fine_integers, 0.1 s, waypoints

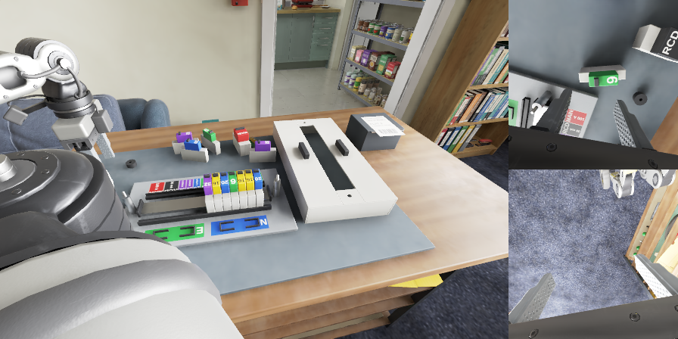R 298 -358 301, 0 0 -100, 0 100 0, 110. L 106 576 104, 0 0 -100, 46 89 0, 58. Base. Head 49 40. Camera 96 64 411, 51 58 -64, 75 -66 0
29818,-35768,30054,3,-31415,23,11000,10562,57568,10407,7369,30533,48,5785,0,0,0,8497,6987

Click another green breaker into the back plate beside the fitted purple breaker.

29812,-35777,30048,4,-31416,22,11000,10122,58116,10329,5920,30849,64,5785,36,-14,-8,8481,6987
